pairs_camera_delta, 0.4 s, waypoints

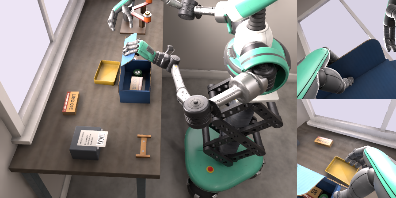R -129 -351 1383, 14 97 21, -99 14 5, 73, tips 15 2 124, 21 91 125, 4 90 125, -13 91 122, -28 92 108. L -101 -223 1292, -91 8 41, 35 69 63, 0, tips 15 -37 124, 21 -51 125, 4 -50 125, -13 -48 122, -28 -49 109. Base. Camera 1905, 1 -66 -75

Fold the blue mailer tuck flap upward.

R: position x=+0 y=+0 z=+1 rotation rx=+0.0 ry=+0.0 rz=+0.0 grip=+1 thumb thumb_x=+0 thumb_y=-1 thumb_z=+0 index index_x=+0 index_y=+0 index_z=+0 middle middle_x=+0 middle_y=+0 middle_z=+0 ring ring_x=+0 ring_y=+0 ring_z=+0 little little_x=+0 little_y=+1 little_z=+0 | L: position x=+2 y=+4 z=+5 rotation rx=+1.2 ry=-13.2 rz=+11.3 thumb thumb_x=+2 thumb_y=-17 thumb_z=-6 index index_x=+0 index_y=+9 index_z=-4 middle middle_x=+0 middle_y=+2 middle_z=-1 ring ring_x=+1 ring_y=+3 ring_z=-1 little little_x=+2 little_y=+1 little_z=+0 | base forward=+0 left=+0 turn_left=+0.0
